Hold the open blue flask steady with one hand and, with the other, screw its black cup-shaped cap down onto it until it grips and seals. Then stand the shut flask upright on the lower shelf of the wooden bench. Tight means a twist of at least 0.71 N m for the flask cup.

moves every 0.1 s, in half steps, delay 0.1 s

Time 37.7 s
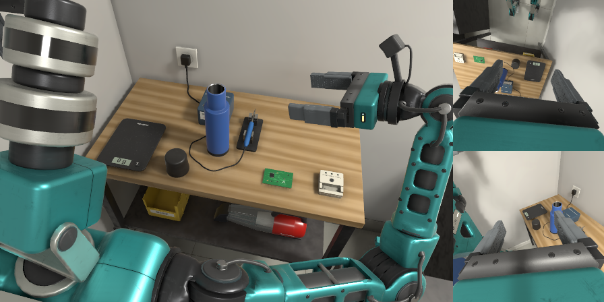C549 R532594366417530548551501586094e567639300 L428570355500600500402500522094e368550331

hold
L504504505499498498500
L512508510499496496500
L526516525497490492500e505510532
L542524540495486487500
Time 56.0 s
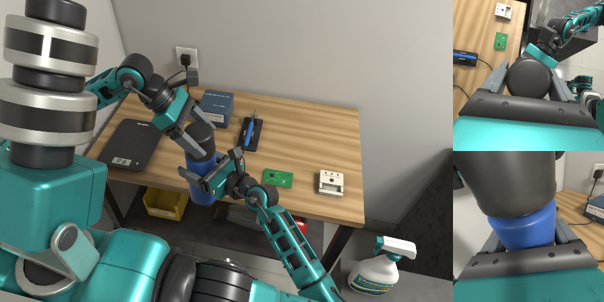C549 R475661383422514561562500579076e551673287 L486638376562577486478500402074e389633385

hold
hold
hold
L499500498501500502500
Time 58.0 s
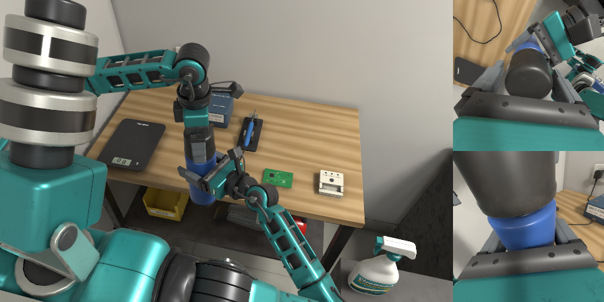C549 R475661383422514561561500579076e551673287 L482641378500600500519500402091e410601379

L499500498500402500500
L500498500502400499500
L500498500500400500500
L500500500500400500500
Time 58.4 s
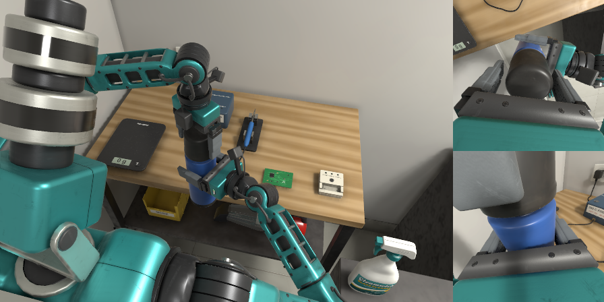C549 R475661383422514561561500579076e551673287 L482641377500600500581500441091e409599378

L500500500500402500500
L499500498500402500500
L500500500500400500500
L500500500500402500500
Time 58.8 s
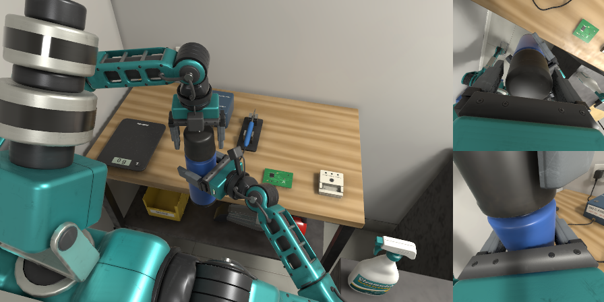C549 R475661383422514561561500579076e551673287 L482641377500600500599500513091e409596377

L500498500500402500500
L499500498500400500500
L500500500502400499500
L499500498500408500500
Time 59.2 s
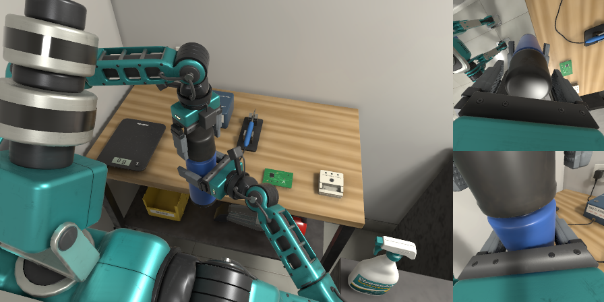C549 R475661383422514561561500579076e551673287 L482641378500600500563500577091e408593376

L499498498500444500500
L500498500500480500500
L500500500
hold
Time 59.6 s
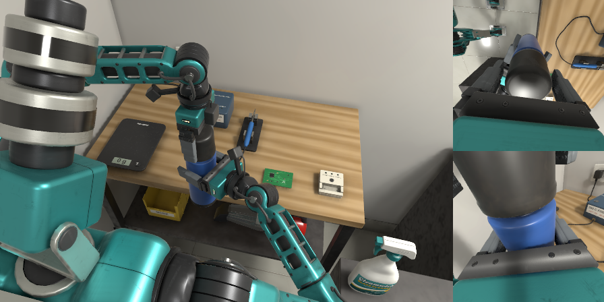C549 R475661383422514561561500579076e551673287 L482641378500600500533500595091e408590375

L499500498500502500460
L500500500500502500460
L500500500500500500460
L500500500500500500460
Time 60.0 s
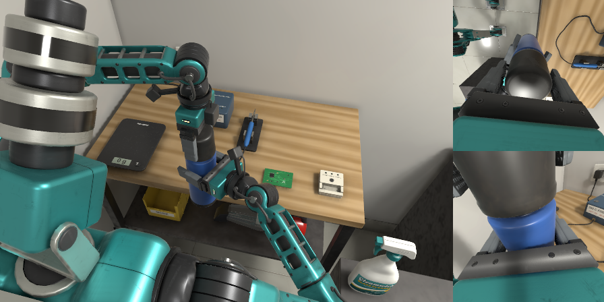C549 R475661383422514561561500579076e551673287 L482641378500600500533500594077e408590375

L499500498500500500460
L499500498500500500490
L500500500500504500490
L500500500500528500490
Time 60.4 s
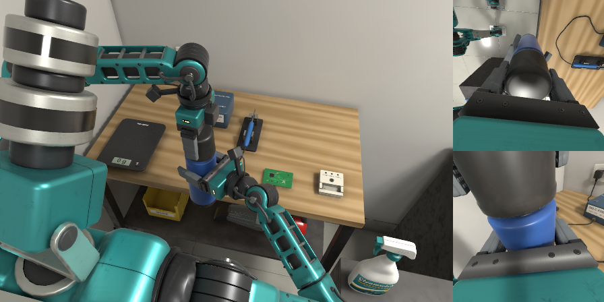C549 R475661383422514561561500579076e551673287 L482641377500600500533500594073e408590375

L500500500500556500500
L499500498500582500500
R500498500500498500500 L499500498500598500500
L500500500500604500500
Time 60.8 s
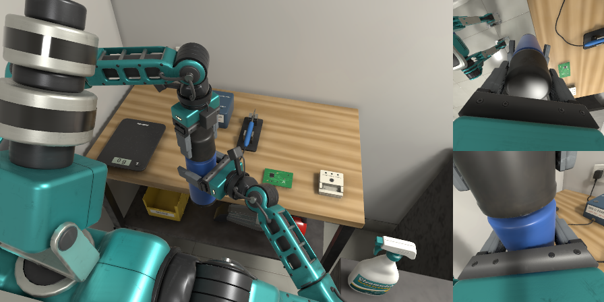C549 R475661383422514561561500579076e551673287 L482641377500600500573500568073e408592376

R500498500 L500500500500606500500
L499500498500606500500
L499500498500606500500
L500500500500606500500
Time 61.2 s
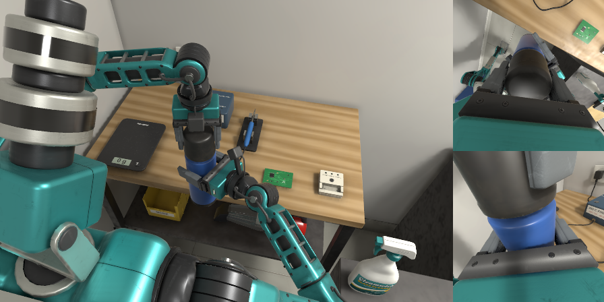C549 R475661383422514560561500579076e551673287 L482641377499600500600501495073e409596377

L500500500499608498500
L500500500499608498500
L499500498499606498500
L499500498499606498500
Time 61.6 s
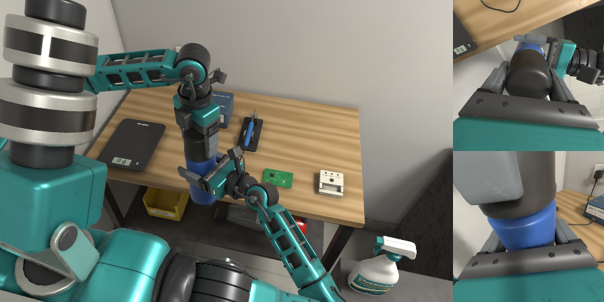C549 R475661383422515560561500579076e551672287 L482641378499600500564500424073e410599378

L499500498499606498500
L500500500499606498500
L500500500499608498500
L500500500499606498500e497490499
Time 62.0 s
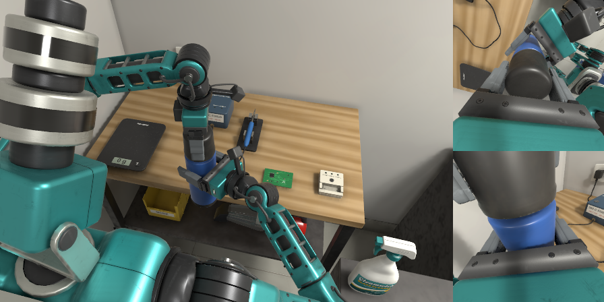C549 R475661383422515560561500579076e551672287 L482641378499600500489500401073e410602379

L499500498499606498500
L499498498499606498500
L499500498500606500500
L500500500500606500500e498502501
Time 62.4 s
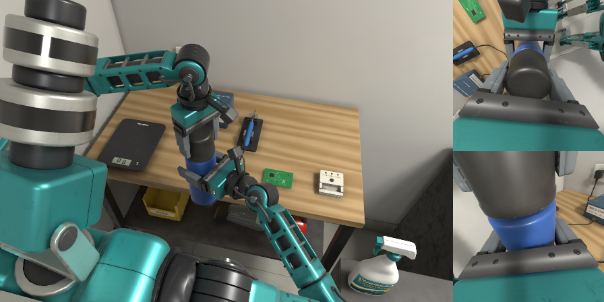C549 R475661383422515560561500579076e551672287 L482641378500600500421500439073e410602379

L500500500500606500500e495488498
L499500498500608500500
L499500498498606501500
L500500500498594501500
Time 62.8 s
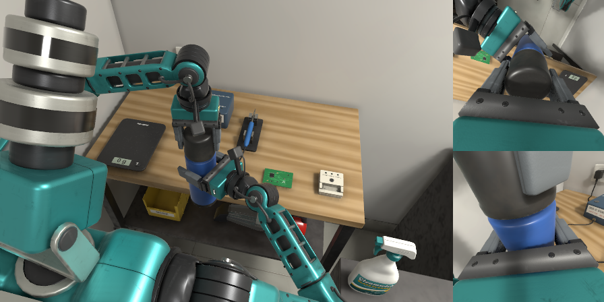C549 R475661383422514560561500579076e551673287 L482642378500600501401500515073e409601379

L500500500500582500500
L499500498500568500500e500496500
L499500498500556500500e497482497
L499500498498548501500
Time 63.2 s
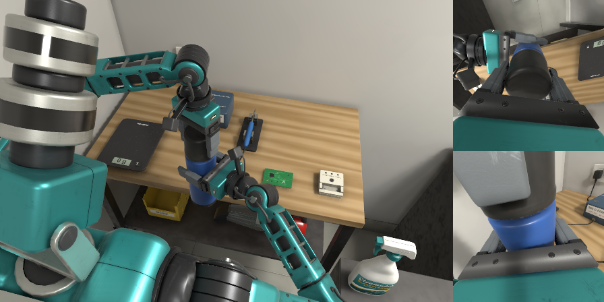C549 R475661383422514561562500578076e551673287 L482642378500600500425500566073e410602379

L499500498498538501500
L499500498501524502500
hold
hold
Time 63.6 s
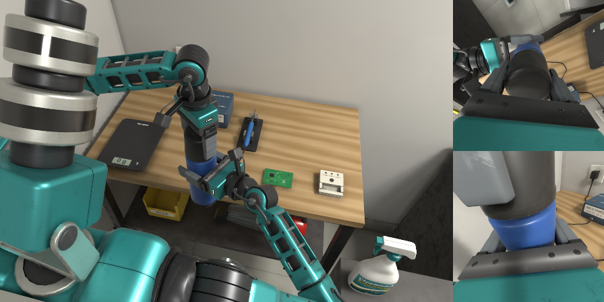C549 R475661383423514563563500577076e551673286 L482642378501600500439500579073e409601379

hold
L497498499498508501517
hold
hold
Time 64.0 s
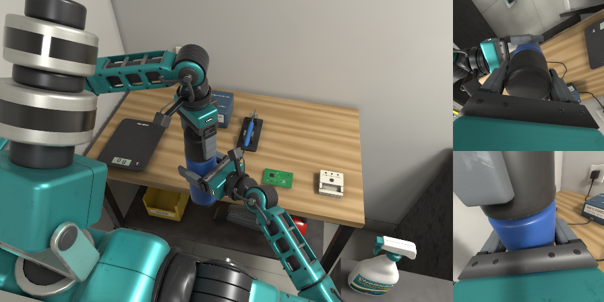C549 R475661383423514563563501577076e551673286 L482642378501600500439500579073e409601379

L500500500
hold
hold
L499498498
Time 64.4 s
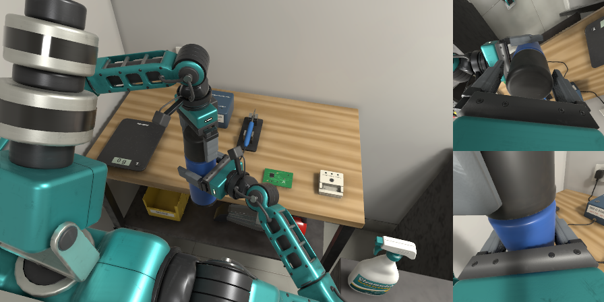C549 R475661383421514560561500579076e551673287 L482642378500600500442500581090e409601379

L499486498
L500468500
L500444500e503462486
L500430500e504442477
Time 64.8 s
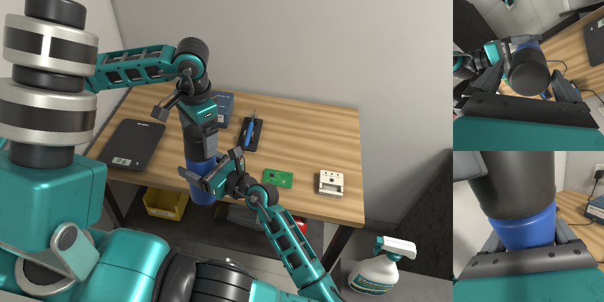C549 R475661383421514560561500579076e551673287 L482637378500600499442501581090e410600378

L499440498e505452479
R499498498 L499460498
R496498489 L500480500
R490502474
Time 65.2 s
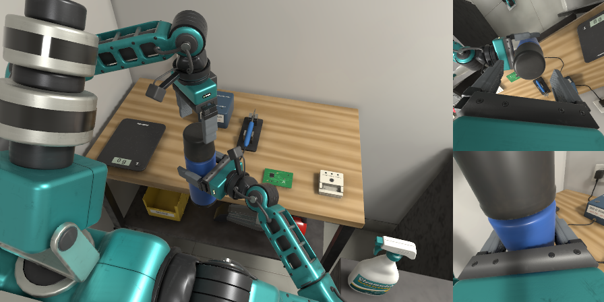C549 R474661383421514560561500579076e551673287 L482625377500600500442500581090e411590374

R482508451500502500500
R473522437500504500500
R473554455500510500500
R476584481500514500500
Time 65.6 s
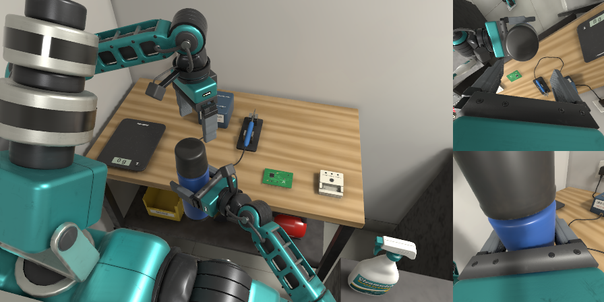C549 R470665372423514563563500578076e552672278 L482625377500600500442500581090e411590374

R481600501498516501500
R486604507498518501500
R488604507499518498500
R488602507499518498500
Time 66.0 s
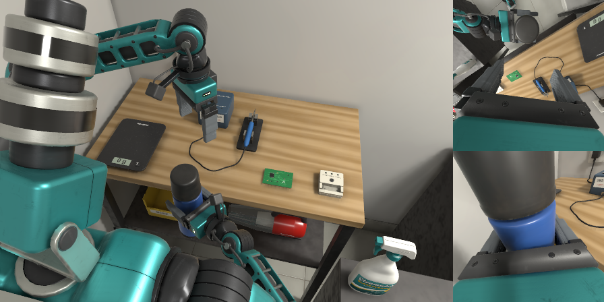C549 R466688372432513572573500568076e542679270 L482625377500600500442500581090e411590374

R488596509498516501500
R490586508497516499500
R498562505497512499500
R498538501498506501500
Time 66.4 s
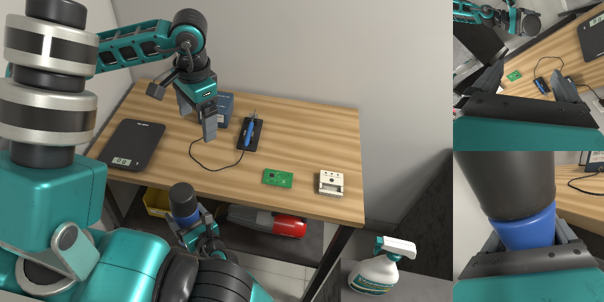C549 R463708374442514580581500559076e538682272 L482625378500600500442500581090e411590374

R503518503
hold
hold
hold
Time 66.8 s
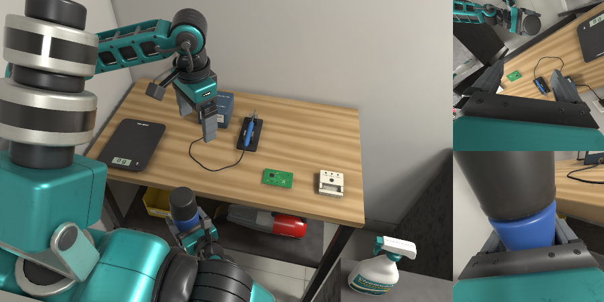C549 R463711374443514581582500557076e540682276 L482625377500600500442500581090e411590374

hold
R500504500e495510493 L500506500e500504500
R500514500e495520493 L500516500e500516500
R500526500e499530496 L500526500e500528500
